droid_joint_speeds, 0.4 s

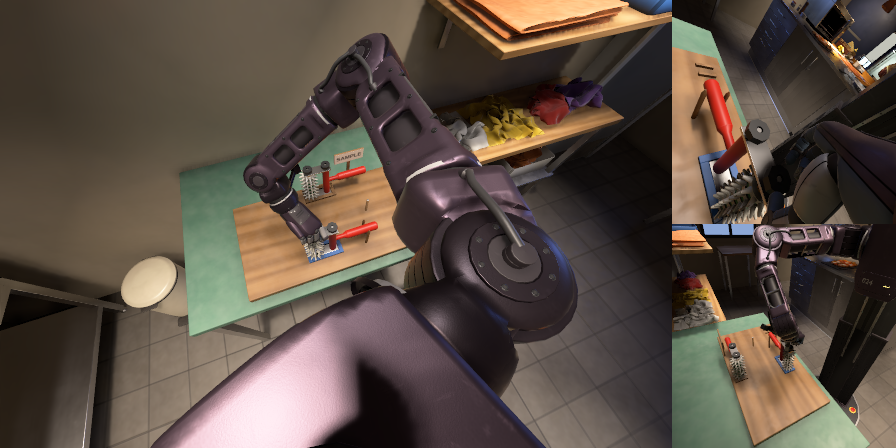R joints 90 33 -129 99 114 -76 -138, 349 -165 156, 0 1 -100, -98 -22 0, 20, tips 13 17 91, 14 62 92, 5 36 62, -8 33 55, -18 33 50. Torso joints 808. Base. Head -39 62. Camera 102 -44 710, 37 -30 -88, -64 -77 0

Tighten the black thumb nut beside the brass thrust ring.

[0.15, -0.37, -0.33, 0.30, -0.54, 0.01, -0.58, 0.76, 0.000, 0.000, 0.000, 0.000, 0.000, 0.000, 0.000, 0.000, 0.000, 0.000, 0.000, 0.000, 0.000, 0.000, 0.000, -0.007, 0.000, 0.000, 0.000, 0.00, 0.00]
